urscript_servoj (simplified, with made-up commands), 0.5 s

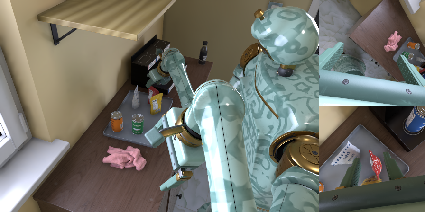R joints 35 -14 17 129 19 -145 -117, 467 -362 930, 37 -40 -84, -73 -68 0, 46. L joints 99 63 -42 129 -130 137 36, 403 257 1159, 40 -18 -90, 29 -91 30, 110. Torso joints 273. Base. Camera 403 632 1609, 2 -78 -63, -100 -7 5
right: servoj([0.6028, -0.2499, 0.2932, 2.2532, 0.3320, -2.5365, -2.0478])
right: rq_move(148)
left: servoj([1.7251, 1.0957, -0.7355, 2.2556, -2.2639, 2.3896, 0.6290])
left: rq_move(0)
set_torso([0.273])
set_base([0.000, 0.000, 0.0000])

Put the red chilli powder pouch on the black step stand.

right: servoj([0.4712, -0.2113, 0.2894, 2.2193, 0.3929, -2.4213, -2.0693])
right: rq_move(178)
set_base([0.000, 0.000, 0.0002])
